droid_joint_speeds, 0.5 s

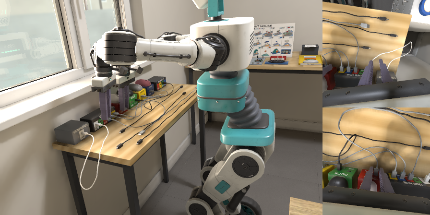R joints 87 -3 -90 68 -100 87 -105, 509 69 42, 13 0 -99, 7 100 0, 22. L joints 114 58 -114 111 94 -79 61, 456 289 94, 12 3 -99, -19 98 1, 22. Torso joints 299. Base. Camera -148 1071 471, 39 -85 -36, -92 -38 -9

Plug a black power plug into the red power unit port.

[0.14, 0.32, 0.09, 0.50, 0.10, 0.21, 0.53, 0.83, 0.00, -0.06, 0.01, 0.05, -0.01, -0.04, 0.54, 0.83, 0.000, 0.000, 0.000, 0.000]
